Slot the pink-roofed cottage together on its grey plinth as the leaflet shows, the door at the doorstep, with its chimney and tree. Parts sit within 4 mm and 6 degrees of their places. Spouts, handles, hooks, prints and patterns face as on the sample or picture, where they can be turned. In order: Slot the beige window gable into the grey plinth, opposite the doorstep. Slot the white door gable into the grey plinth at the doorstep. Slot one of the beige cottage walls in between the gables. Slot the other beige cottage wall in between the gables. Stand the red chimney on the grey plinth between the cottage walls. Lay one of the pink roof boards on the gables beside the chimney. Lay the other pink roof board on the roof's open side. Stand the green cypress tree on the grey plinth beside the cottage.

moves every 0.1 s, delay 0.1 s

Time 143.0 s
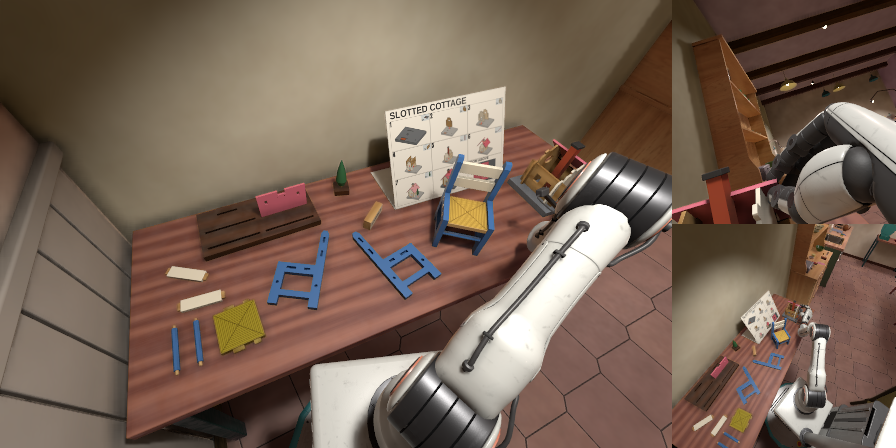C551 R683644417540523589577438482000t522556676i534576678m508576678r486561579l469559572e590571320

Rt500499500i500501500m500501500
hold
Rt500498500i500502500m500502500
Rt500498500i500502500m500503500
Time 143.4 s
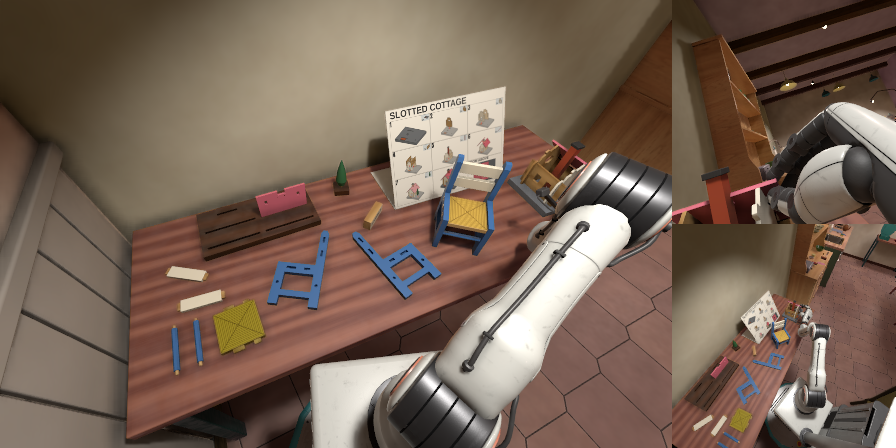C551 R683645417540523589577438482002t521554676i534578678m508577678r486561579l469559572e590571320

Rt500497500i500503500m500504500
Rt500494500i500506500m500506500r500499502l500499502
Rm500505500r500497509l501497508
Rt500497500r500498507l501498506
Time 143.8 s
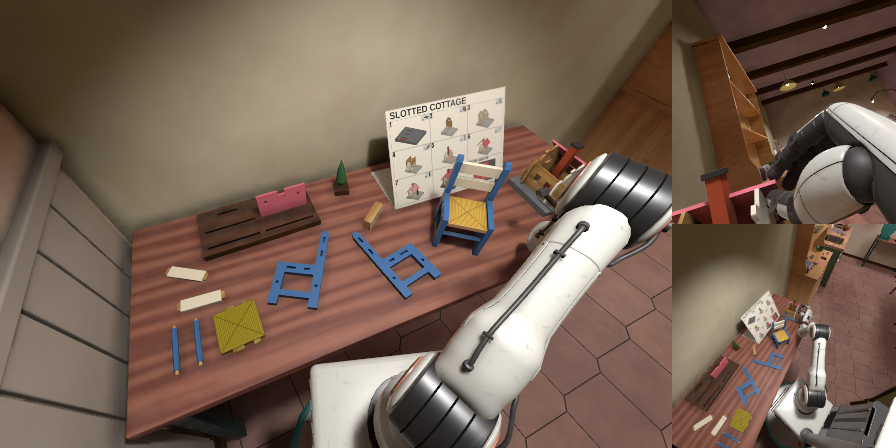C551 R683644417540523589577438482014t521549676i534584678m508584678r486558585l469557577e590571320

Rl501498508
Rr500498505l501499506
hold
Rr500498504
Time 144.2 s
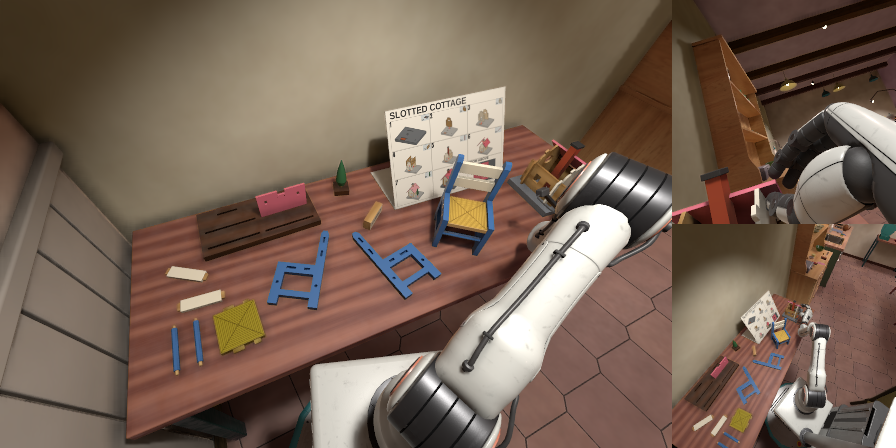C551 R683644417540523589577438482015t521548676i534585678m508584678r486556590l470556583e590571320

Rr500500503l500500501
Rt501499500m501501500
R496497494500501500500t501496500i500503499m501504500
R492494486i500503500r500501501
R486487483498498500500
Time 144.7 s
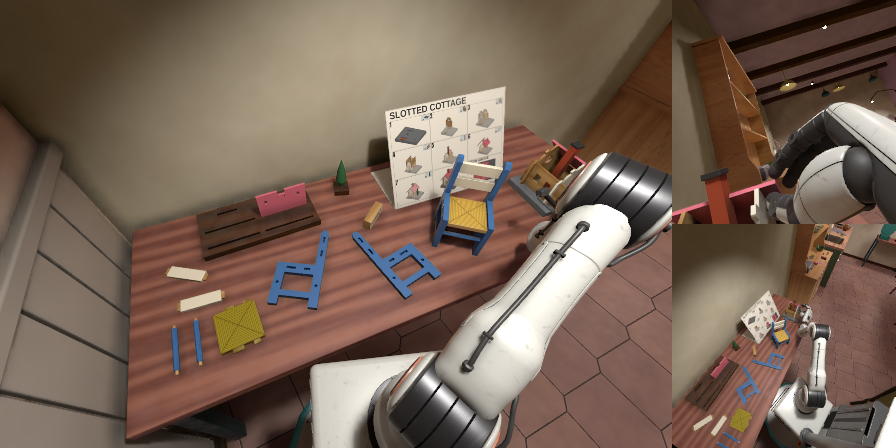C551 R682644415540523588577438481019t522546676i534586678m509586678r486556593l469556584e589569319

R481481487494493500500t499500500
R478473495492489499500t500501500
R476470501490486498500
R475469505489485498500
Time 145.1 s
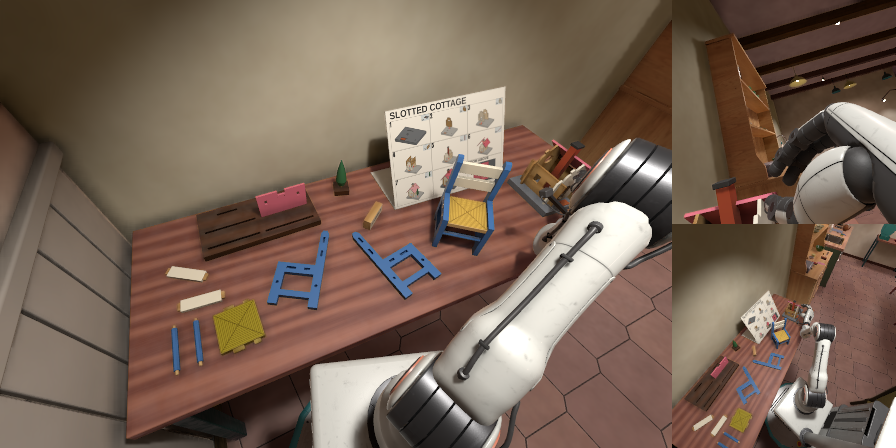C551 R674636412531531590577437495021t521545676i534588678m509588678r486557594l469556584e584557310

R473468505489485497500
R471467504488485497500
R469467504487485497500
R468467505487486496500
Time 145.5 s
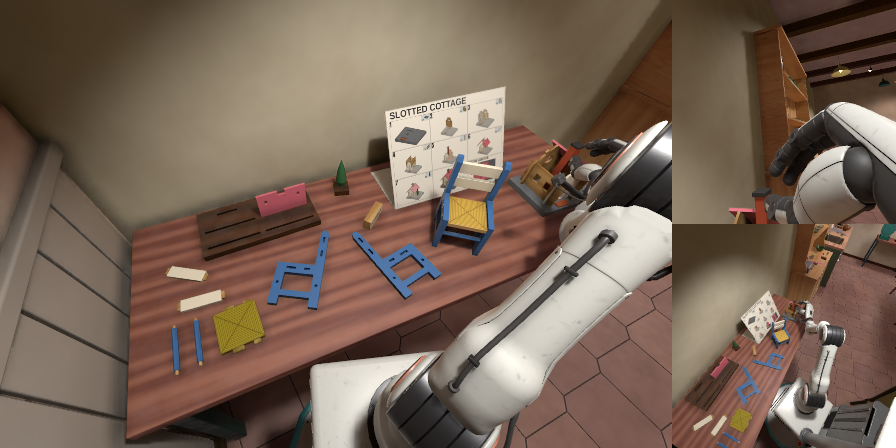C551 R661623414513545588573435523021t521546676i534588678m509588678r486557594l469556584e574545299

R466468505487487496500
R463468505487488496500
R459467505486488495500
R456468505486489495500
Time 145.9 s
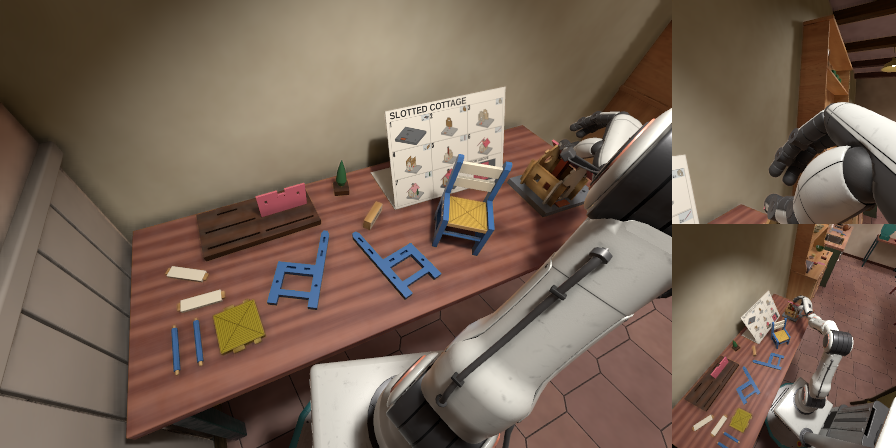C551 R643609416500563577560438551021t521546676i534588678m509588678r486557594l469556584e561537290

R454469504487490495500
R452471503488490494500
R451472503489491494500
R449475502490492495500
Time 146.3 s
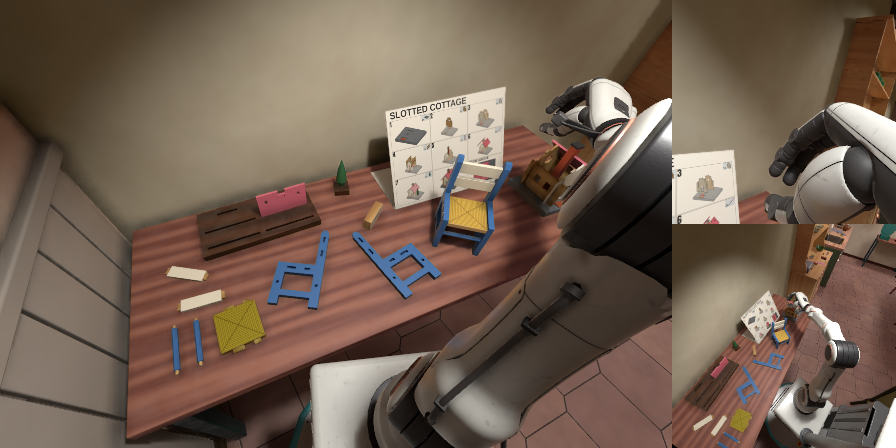C551 R626599417496575566549444567021t521546676i534588678m509588678r486557594l469556584e548532280

R449478501491492495500
R449482501492490496500
R447484501492489498500
R451487501491488501500
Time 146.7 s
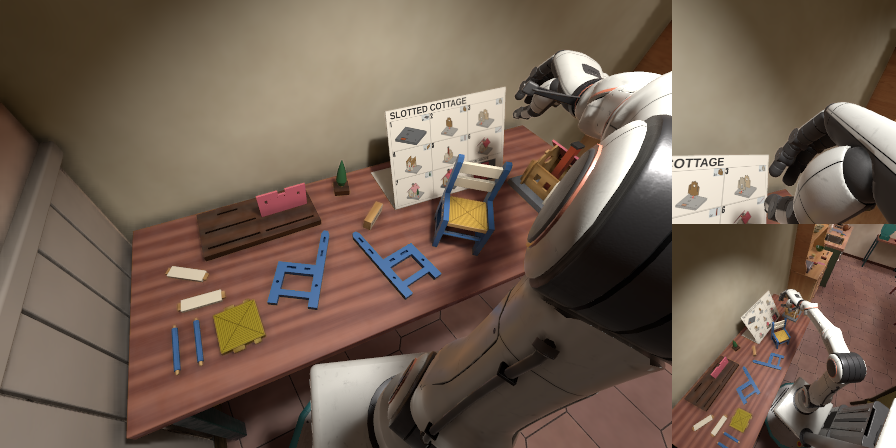C551 R601590417494584554534451580021t522546676i534588678m509588678r486557594l469556584e540531272

R456489501490486503500
R462493501489485505500
R464496501488485505500
R466497500487485503500
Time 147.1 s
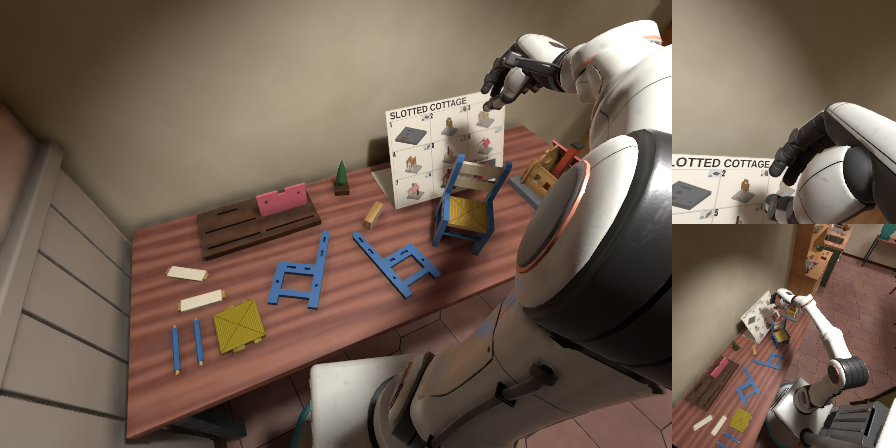C551 R583587417481591538519466592021t522546676i534588678m509588678r486557594l469556584e540531273

R466498501487486502500
R467498501487486500500
R466500501487486499500
R466501500488486497500
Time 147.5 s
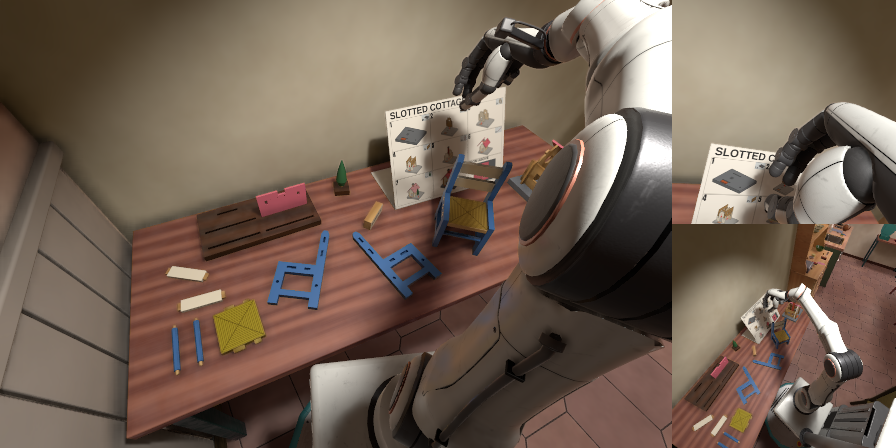C551 R570587416477596518502482598021t522546676i534588678m509588678r486557594l469556584e543532280

R465502500488487495500
R463502500489487493500
R461504500491486492500
R460505498492486491500
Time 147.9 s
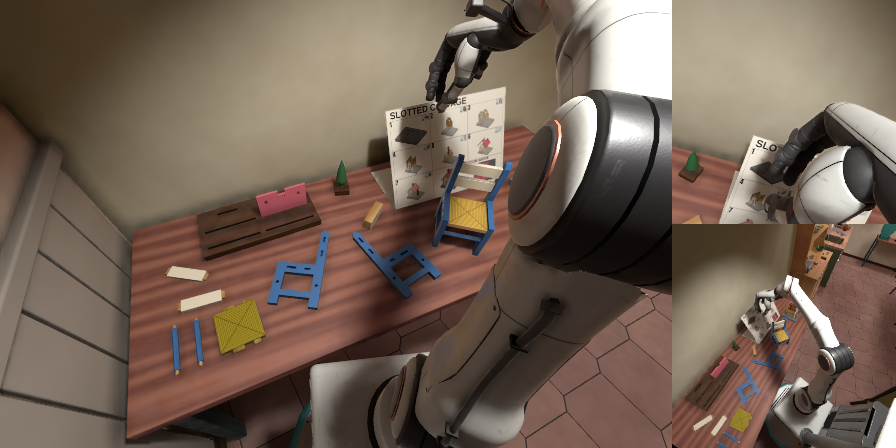C551 R555588415485599498482500598021t522546676i534588678m509588678r486557594l469556584e543533287

R458507497493487490500
R456508497496487489500
R457510496498487488500
R455512495499487487500
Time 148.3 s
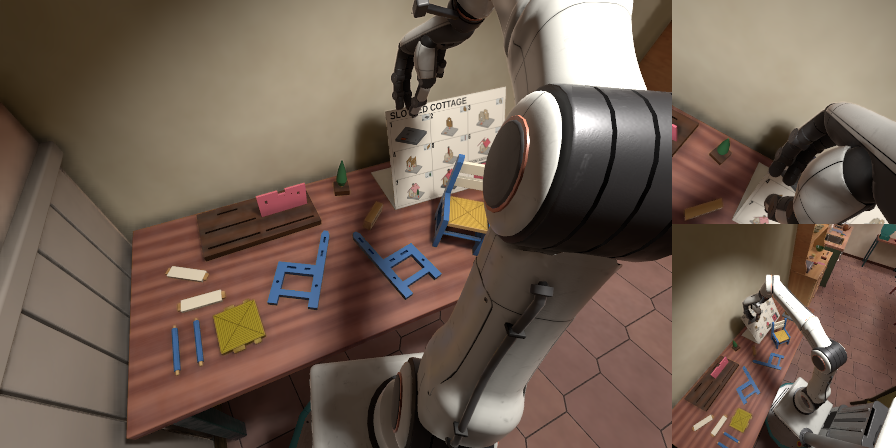C551 R536593413506599488462514591021t522546676i534588678m509588678r486557594l469556584e539534290

R453513494501488487500
R451515493504489488500
R450518492506489488500
R448521491507490489500
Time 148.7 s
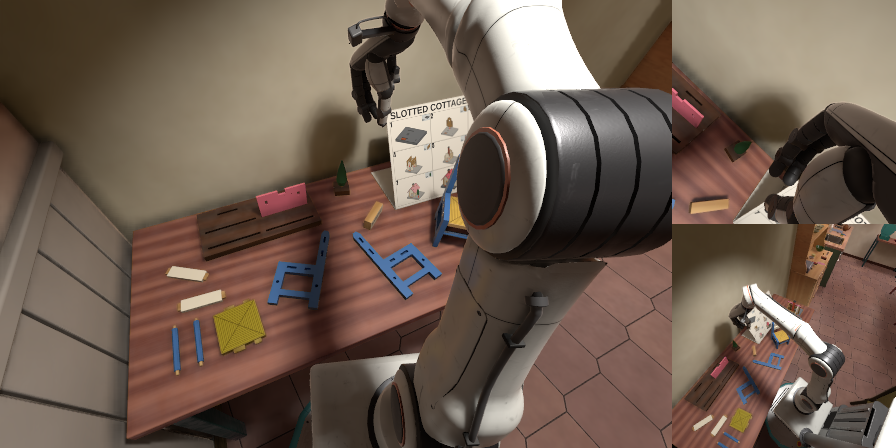C551 R518599411525597493451519585021t522546676i534588678m509588678r486557594l469556584e535533287

R449522491507491490500
R450523492507493492500
R451525492508495493500
R452527492508496493500
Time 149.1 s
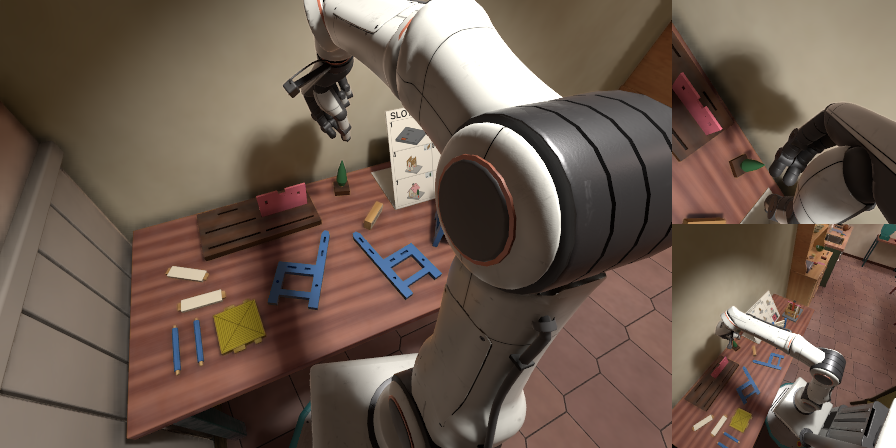C551 R494610408541591508444518581021t522546676i534588678m509588678r486557594l469556584e531533284

R453528492508497493500
R453530492508498492500
R454530493509500491500
R454531493509501491500
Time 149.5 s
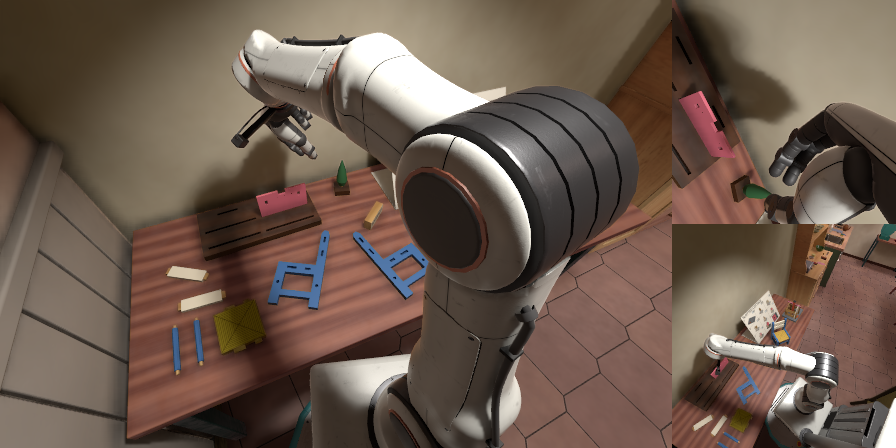C551 R477621406551584518444516581021t522546676i534588678m509588678r486557594l469556584e522535288

R455532493509502491500
R456533493510503490500
R457534493512504488500
R458534494512504488500
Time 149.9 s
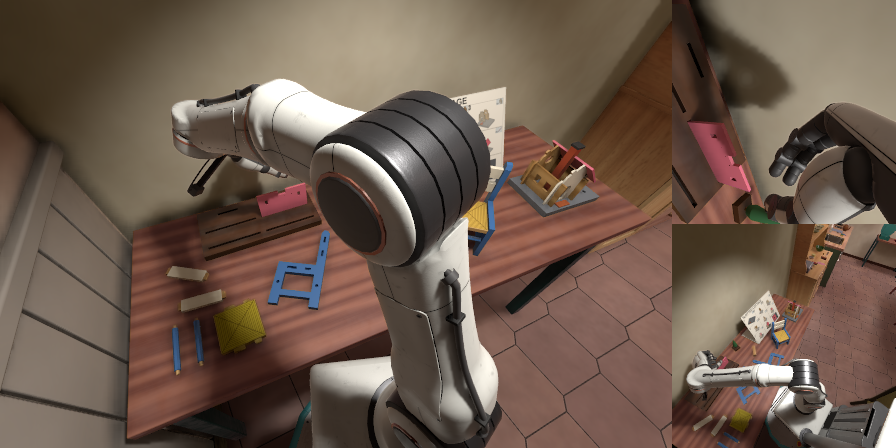C551 R457634404564572527450512586021t522546676i534588678m509588678r486557594l469556584e505542297

R459534494512504488500
R463532495512504488500
R465531495512504488500
R473524496510504490500
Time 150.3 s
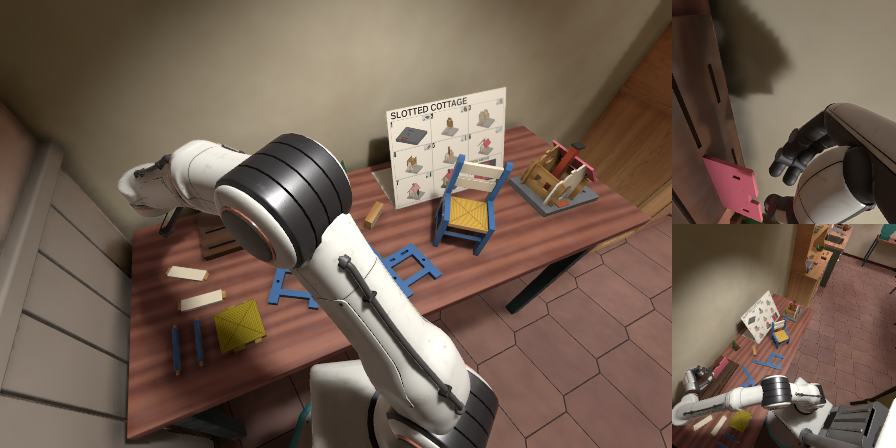C551 R441648402577554534457504590021t522546676i534588678m509588678r486557594l469556584e482560303

R482517496507503493500
R492509498
R498503499501500499500
hold
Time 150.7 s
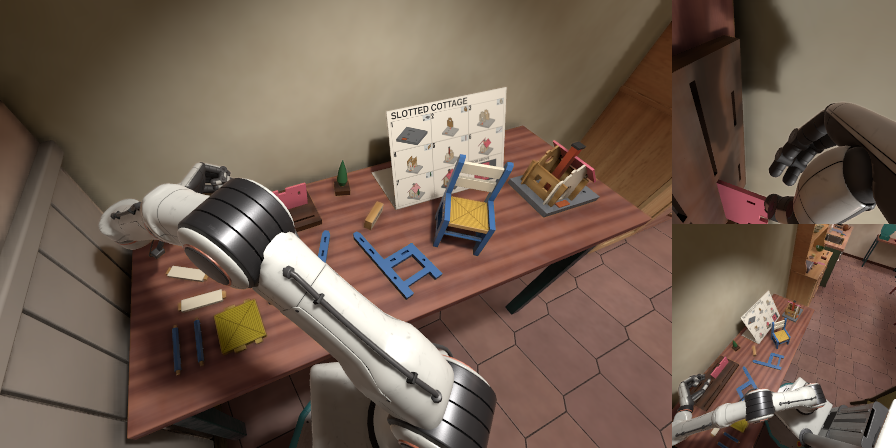C551 R434654401583544535461500592021t522546676i534588678m509588678r486557594l469556584e474569304

hold
hold
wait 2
R503499500
R504499500
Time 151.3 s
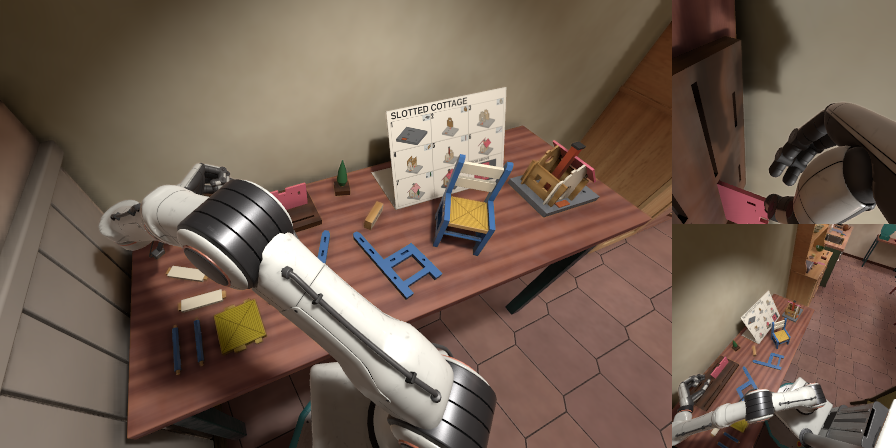C551 R434655401583544535461500592021t522546676i534588678m509588678r486557594l469556584e474569304

hold
R501498499
hold
R501499499
R505505498
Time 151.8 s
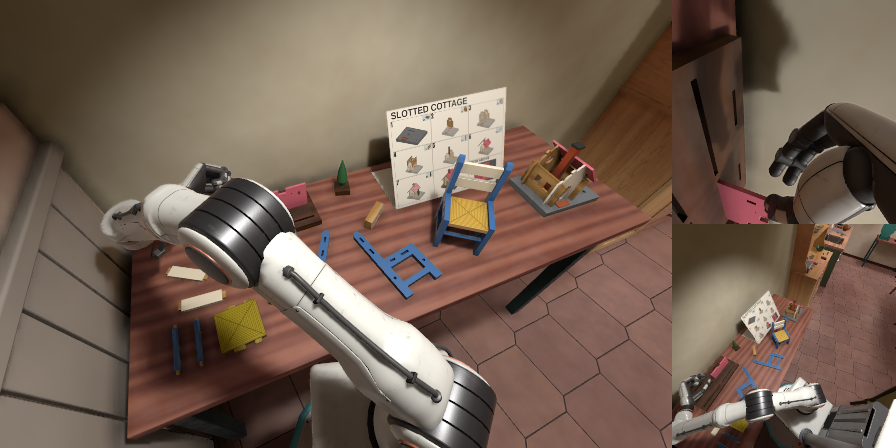C551 R434655401583544535461500592021t522546676i534588678m509588678r486557594l469556584e475569304

R509511498
R514514501
R516513504
R516511505
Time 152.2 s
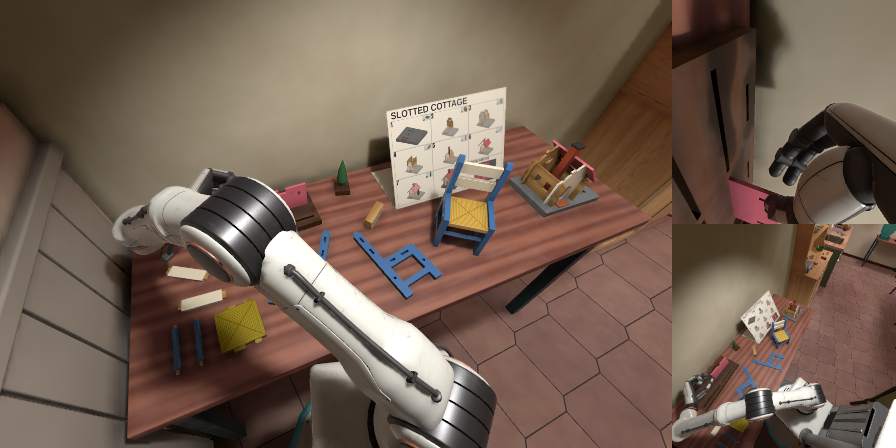C551 R439660401583544535461500592021t522546676i534588678m509588678r486557594l469556584e475569305

R513509504
R508505501500500500500
hold
R501499499
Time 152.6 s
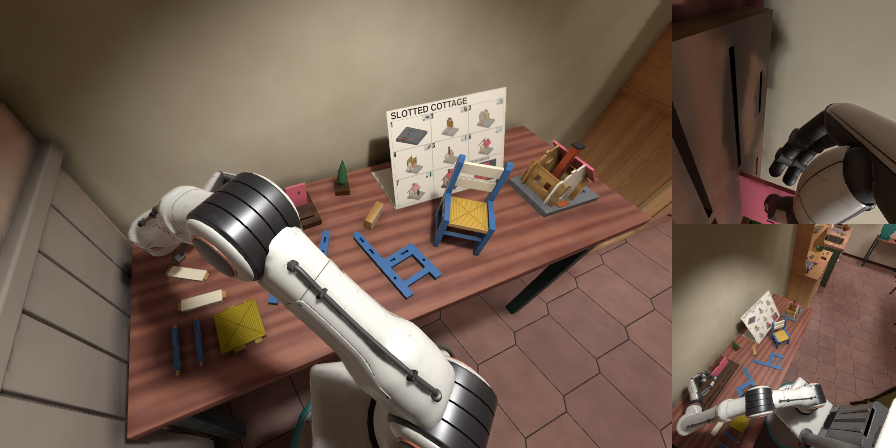C551 R442663403583544535461500592021t522546676i534588678m509588678r486557594l469556584e476569307

hold
Rt500501500i500497500m500498500
Rt500504500i500494500m500495500
hold
Rt500504500i500494499m500495500
Rt500504500i500494499m500495500
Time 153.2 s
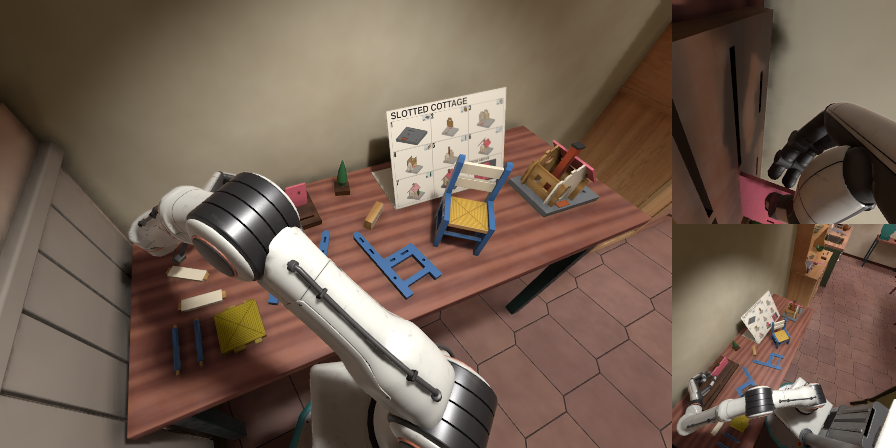C551 R443663403583544535461500592013t522549676i534582678m509584678r486557594l469556584e476569307

Ri500494500m500495500
Rt500504500m500495500
Rt500504500m500495500
Rt500499500i499501500m500495500
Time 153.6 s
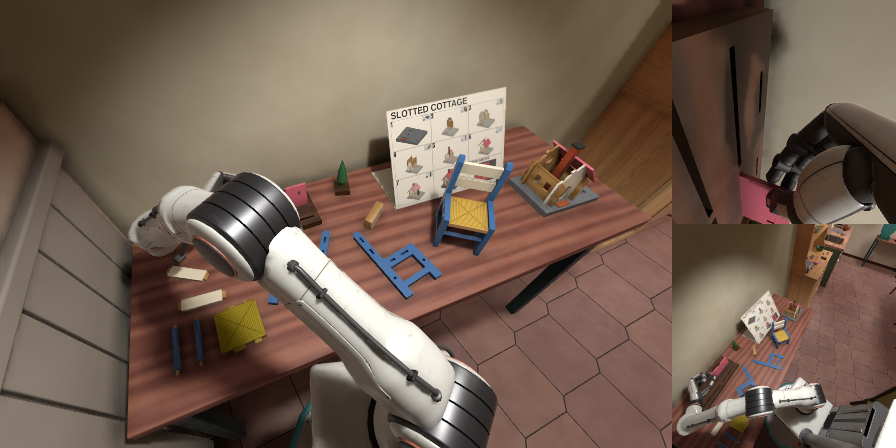C551 R442663403583544535461500592004t522552677i534577679m509577678r486557594l469556584e476569307

Rt500505499i499496499m499498499r500500499
Rt501512496i498493497m499497497r500500496l501500497
Rt501518494i498491497m499496497l501501496
R501498499m499494497r500500496
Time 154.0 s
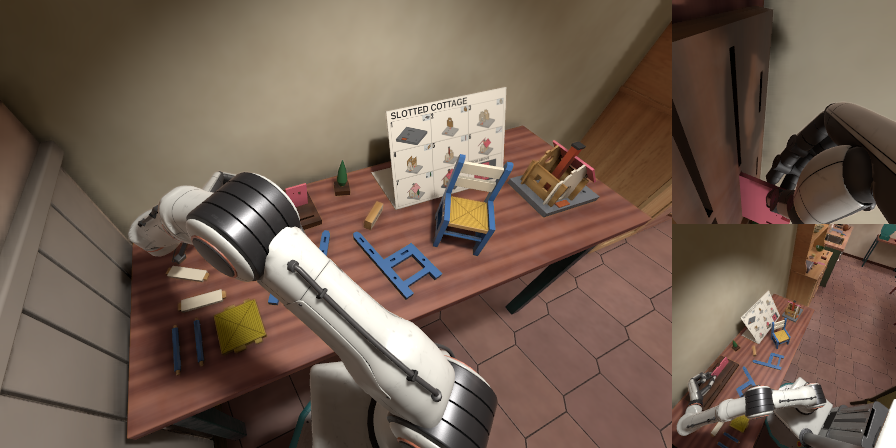C551 R442663403583544535461500592002t522553677i534576678m509576677r486557591l470556583e476569307

R501493499i498491497m499493497r499500496l501501496
R501488499r499500496
R501483499m500493497r500501496l501501497
R501480499r500501496l500501497
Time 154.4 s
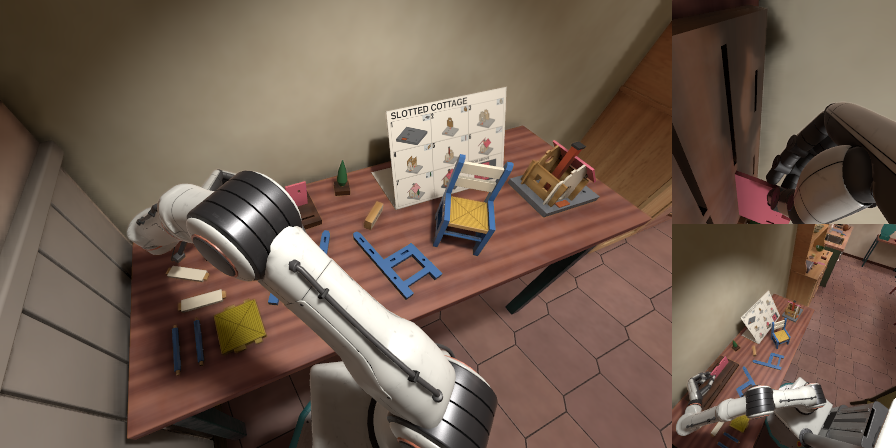C551 R442660403583544535461500592001t521554676i534576678m508576677r486557587l470557578e477567306

R501479499
R501481499t502515495r500501496l500501497
R502488499
Rr499501497l500501497
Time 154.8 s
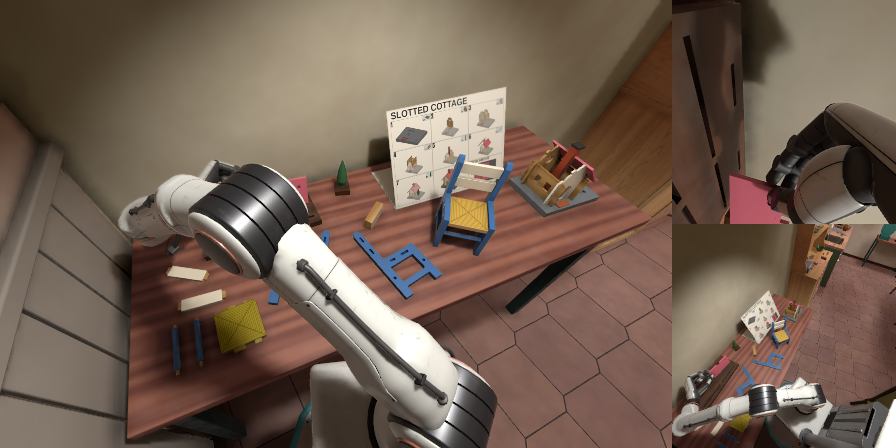C551 R442652403583544535461500592001t521554676i534575678m509577678r486558582l469558575e480563304

Rr499502498
hold
R501497500
R501490499r500502499
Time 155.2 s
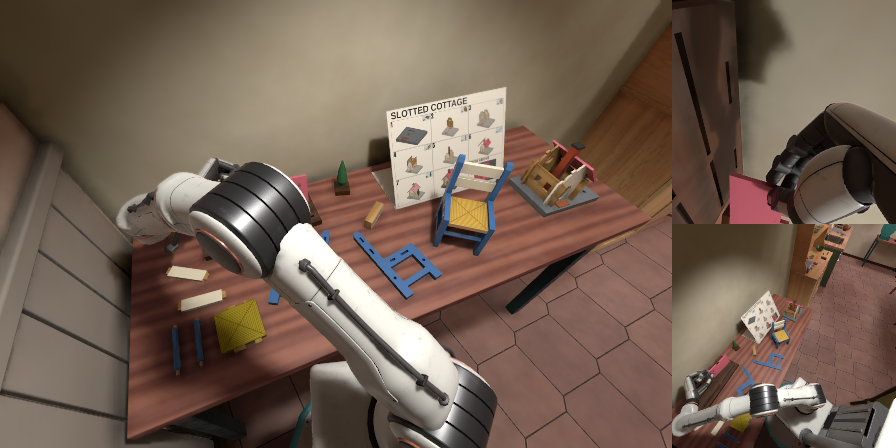C551 R443652403583544535461500592001t521554676i534575678m509577678r486560580l469559572e480563304

R501481499
R501470499
R501462499
R501457499
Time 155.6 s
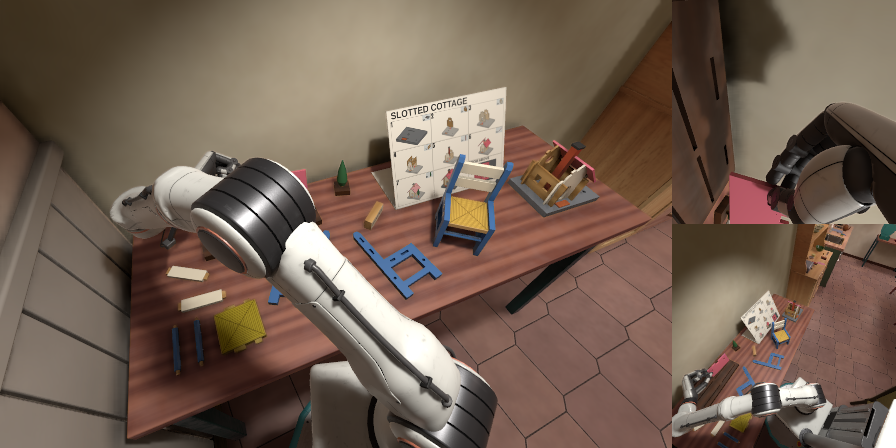C551 R443643403583544535461500592001t521554676i534575678m509577678r486561579l469559572e483559302

R501454499
R501453499
R501453499
R502454499
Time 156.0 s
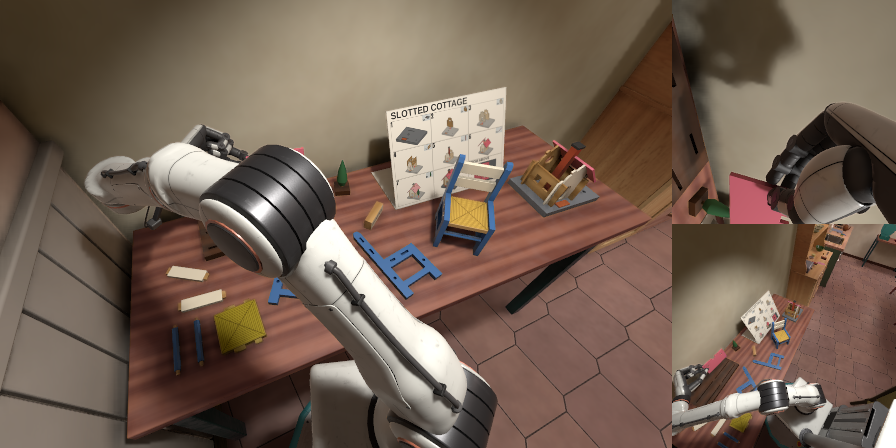C551 R442623403582544535461500592001t521554676i534575678m509577678r486561579l469559572e488553299

R502454499
R502457499
R501460499
R501468499
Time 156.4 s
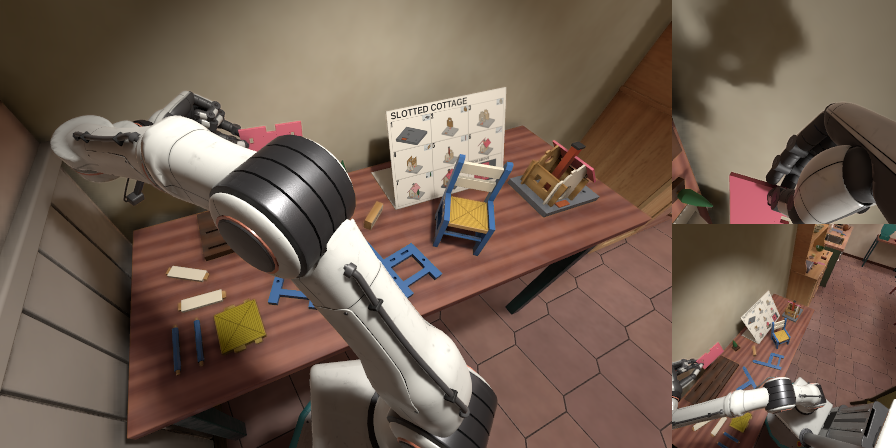C551 R443604403582544535461500592001t521554676i534575678m509577678r486561579l469559572e492549297

R501478499
R501488500
hold
hold
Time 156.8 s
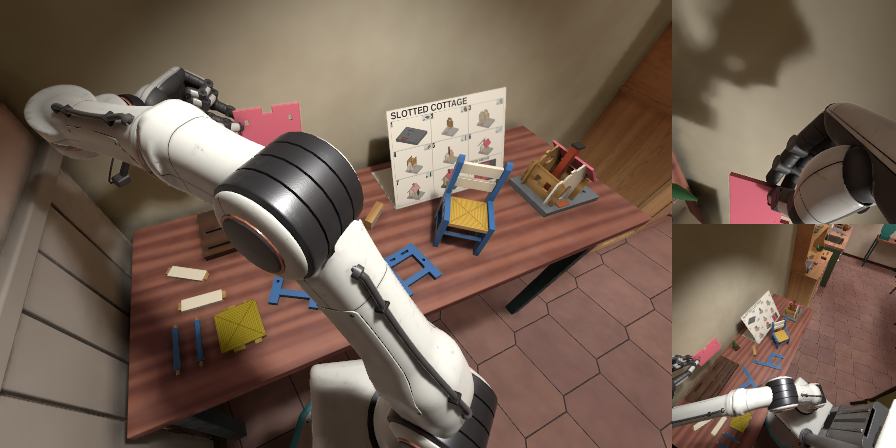C551 R442597403583544535461500592001t521554676i534575678m509577678r486561579l469559572e492549297

hold
hold
hold
hold
R501500498
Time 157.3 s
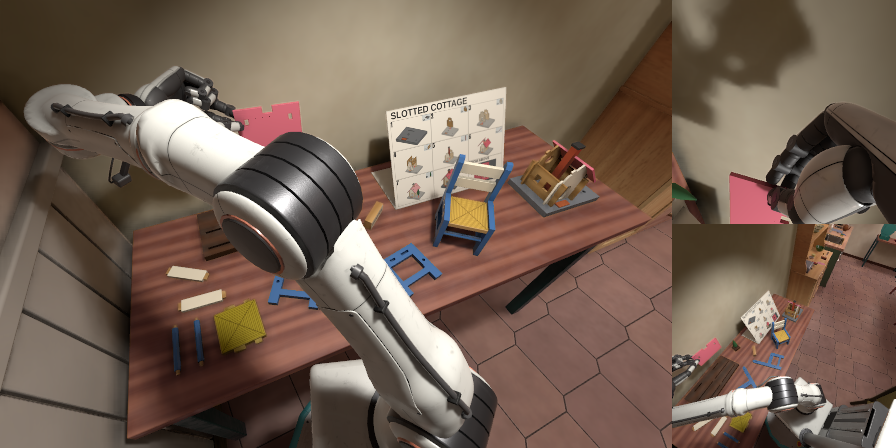C551 R443597403583544535461500592001t521554676i534575678m509577678r486561579l469559572e492549297

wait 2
R502498499
hold
B500499500
B501494500
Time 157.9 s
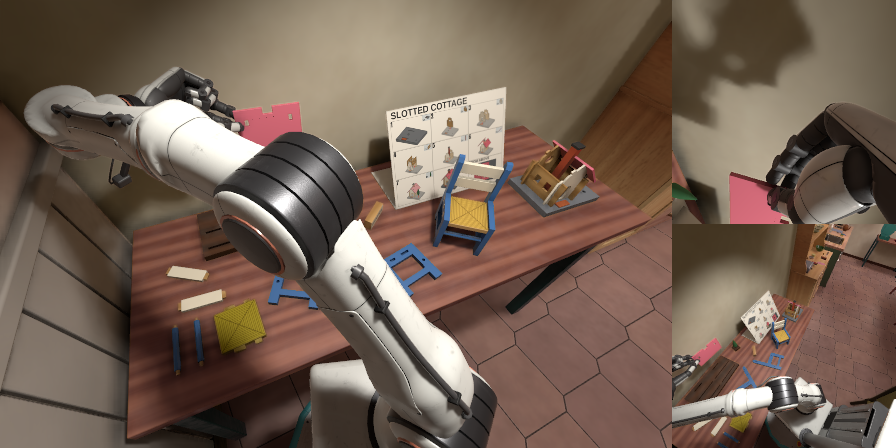C551 R443597403583544535461500592001t521554676i534575678m509577678r486561579l469559572e492549296

B502487500
B504479500
Ri498490497m499492496 B505472500
B506466500
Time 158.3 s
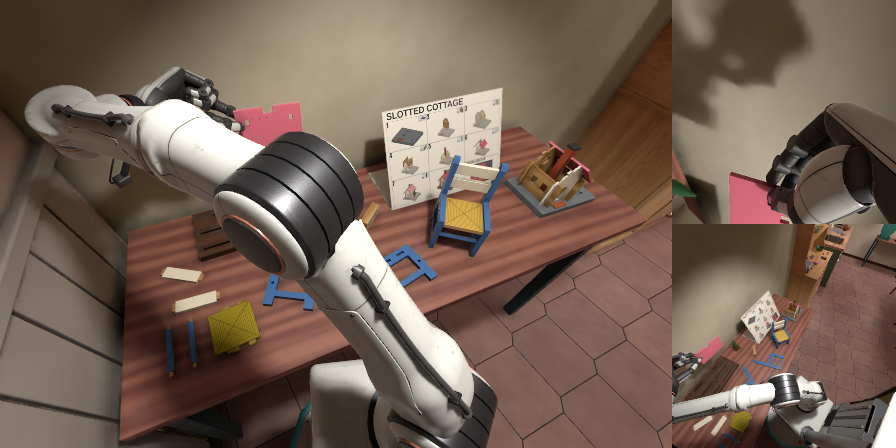C551 R443597403583544535461500592001t521554676i534575678m509577678r486561579l469559572e495549297

B507460500
B508454500
B509448500
B510444500
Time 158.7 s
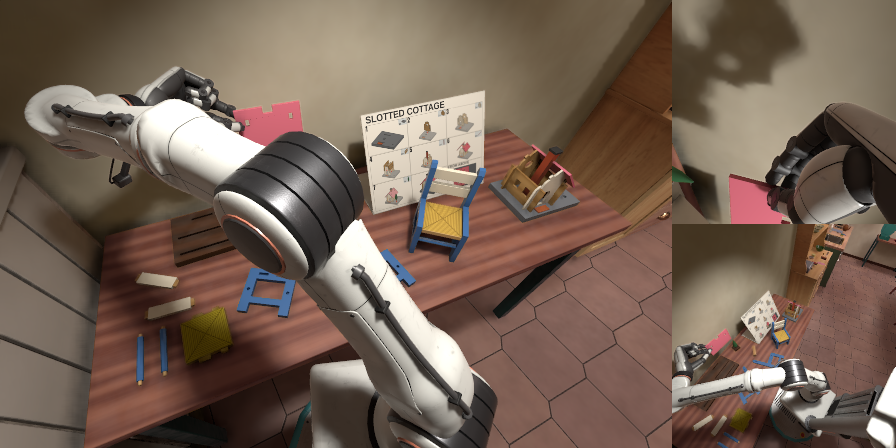C551 R443597403583544535461500592001t521554676i534575679m509577678r486561579l469559572e493549296

B511440500
B511437500
B511433500
B512431500
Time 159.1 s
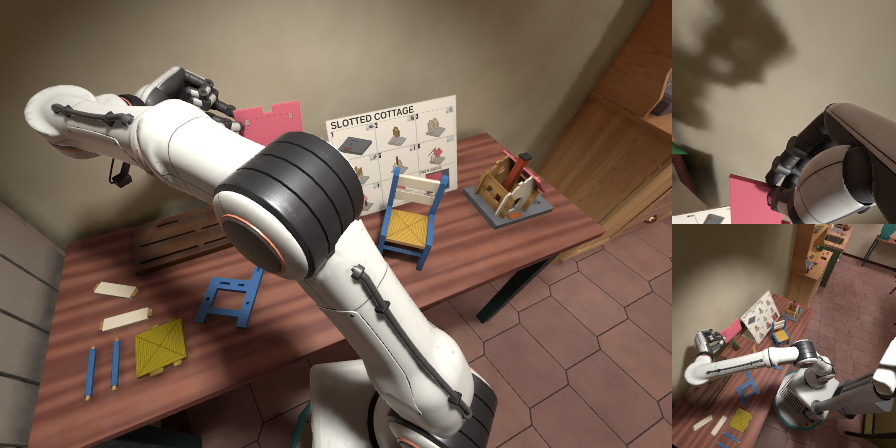C551 R443597403583544535461500592001t521554676i534575679m509577678r486561579l469559572e496549297

B513429500
B513428500
B512428499
B512430499
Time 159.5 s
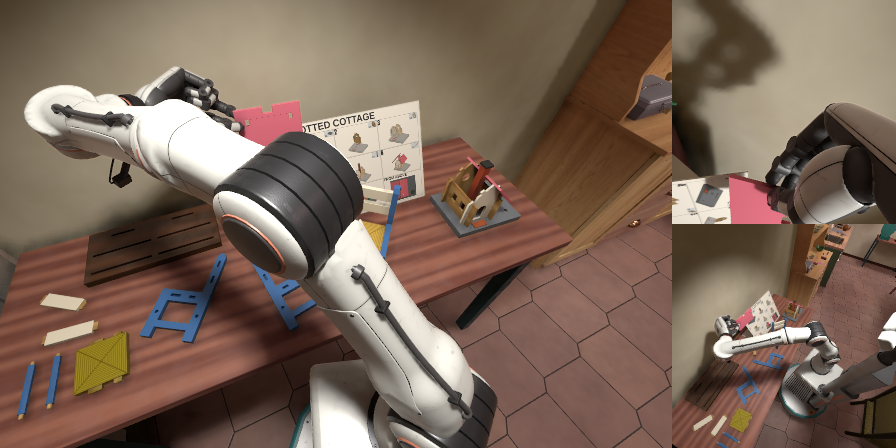C551 R443597403583544535461500592001t521554676i534575679m509577678r486561579l469559572e496549297

Rt503515495i497491496 B512432500
B512434500
B511438500
B510441500
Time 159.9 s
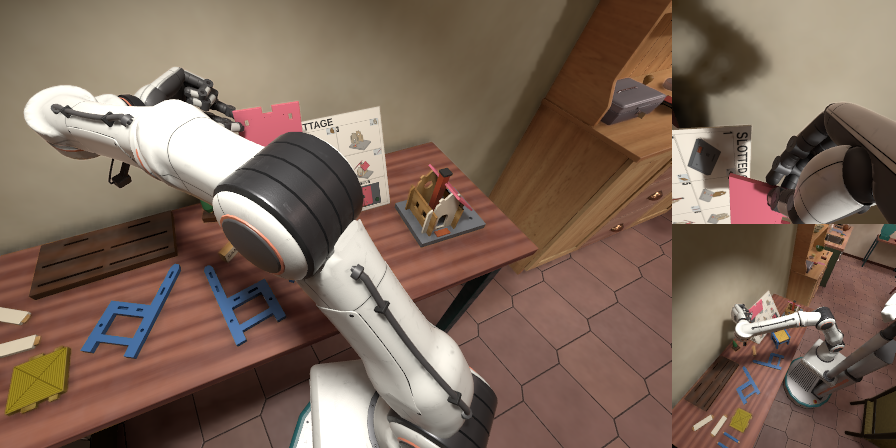C551 R443597403583544535461500592001t521554676i533575678m508576678r486561579l469559572e495549297

B509445500
B509450500
B508456500
B507462500
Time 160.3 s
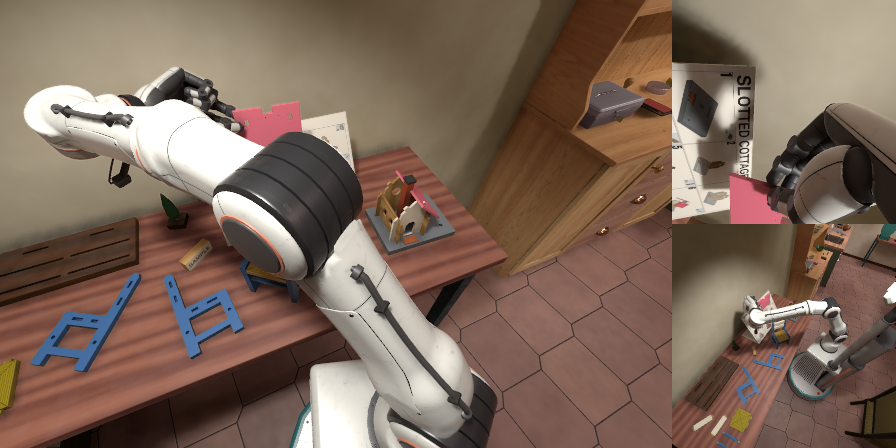C551 R442597403583544535461500592001t521554676i533575678m508576678r486561579l469559572e494549297

B505468500
B504475500
B503481500
B502489500
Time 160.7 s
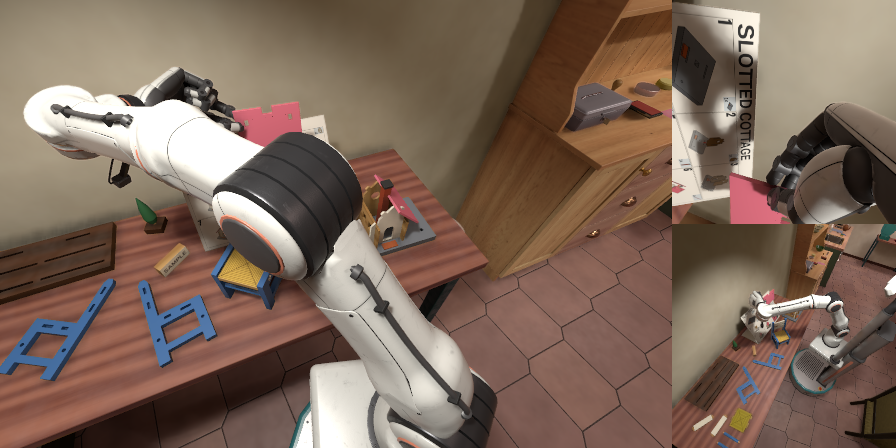C551 R442597403583544535461500592001t521554676i533575678m508576678r486561579l469559572e493549297

hold
hold
hold
hold
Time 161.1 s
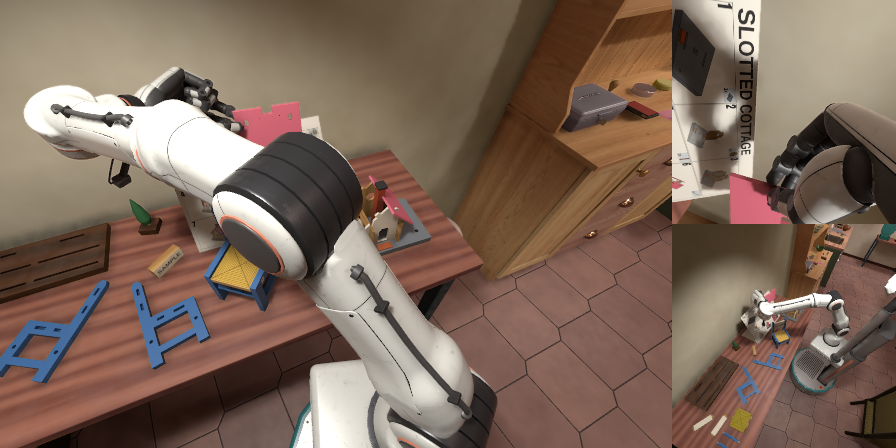C551 R442597403583544535461500592001t521554676i533575678m508576678r486561579l469559572e492549296

hold
R505499498501503502500
R508499497502506505500
R512500496503508508500
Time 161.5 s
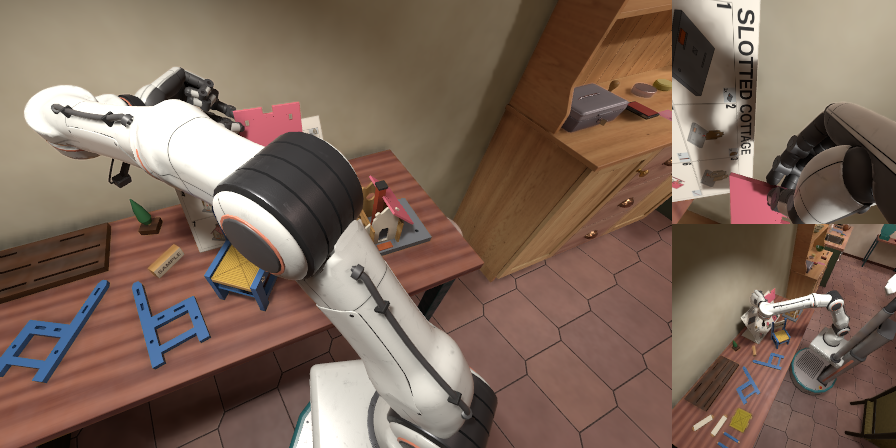C551 R444597402583546532465497594001t521554676i533575678m508576678r486561579l469559572e493549297

R516500495503511510500
R518500495504513510500
R518500495504514511500
R518500494504513511500
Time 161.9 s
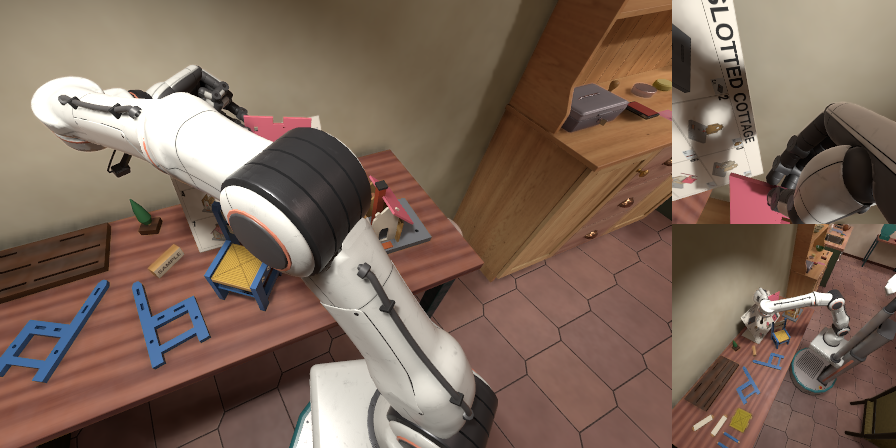C551 R450598400580556522480489597001t521554676i533575678m508576678r486561579l469559572e495548297

R519499494504513511500
R519500494504514511500
R518501494504514510500
R518501494504514510500
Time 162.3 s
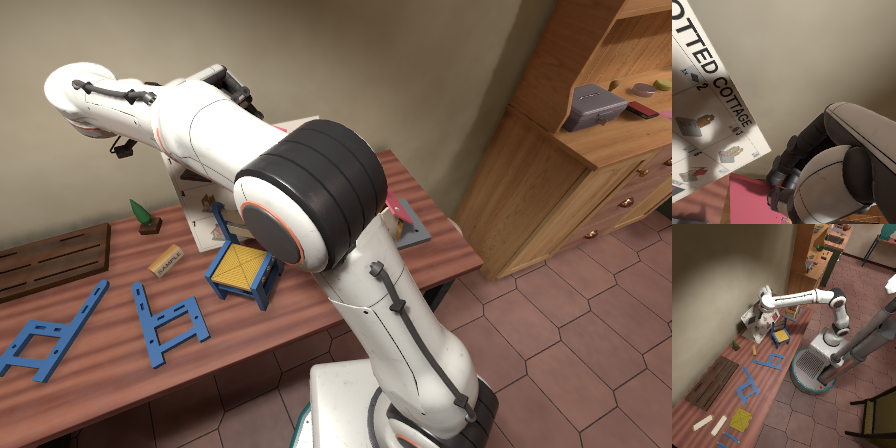C551 R457599397572569511503482598001t521554676i533575678m508576678r486561579l469559572e498546297

R518500494505515510500
R518499494505515510500
R517500494504514510500
R518501494504514510500
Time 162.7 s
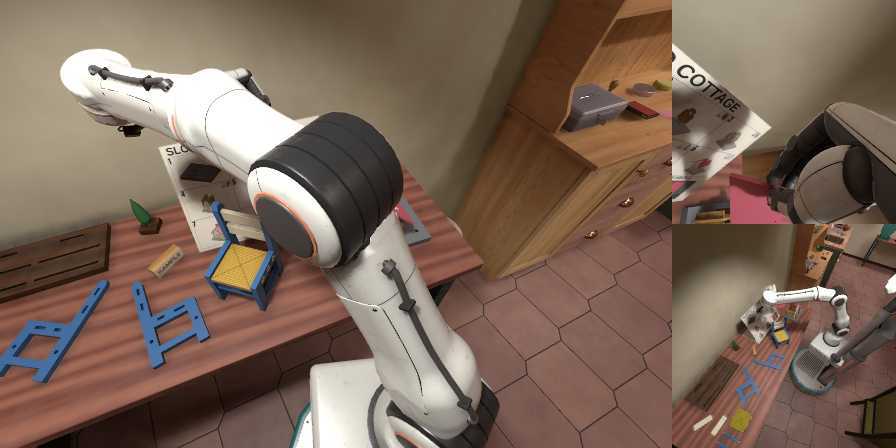C551 R464601394560580501530477593001t521554676i533575678m508576678r486561579l469559572e501544297

R518501494504515509500
R517500494504515509500
R517500494504515509500
R518500494504515508500
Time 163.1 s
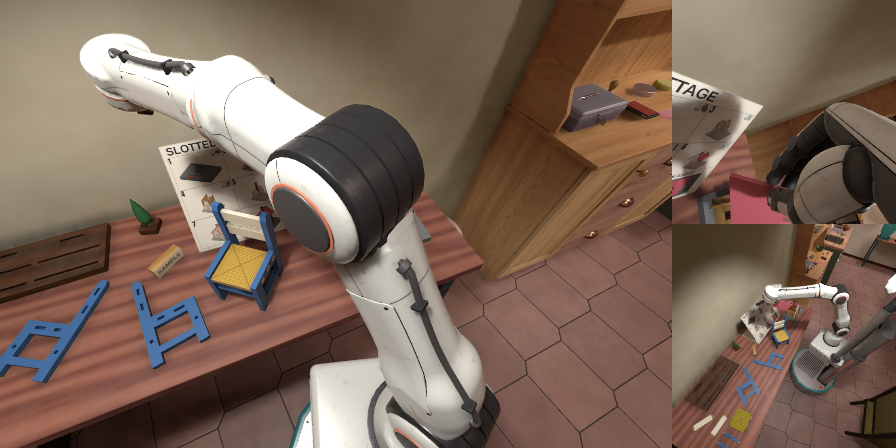C551 R471602392546588494553477582001t521554676i533575678m508576678r486561579l469559572e505542297

R517500494504515508500
R517501494504516508500
R517501493503516508500
R518501493503516508500
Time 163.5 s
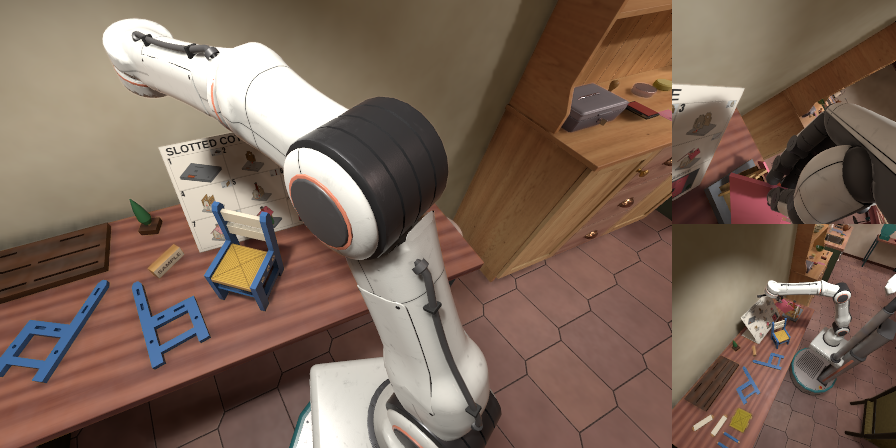C551 R476603390535593491571480568001t521554676i533575678m508576678r486561579l469559572e509541297

R517500493503516508500
R517501494503515508500
R517501493503515508500
R518501493503516507500
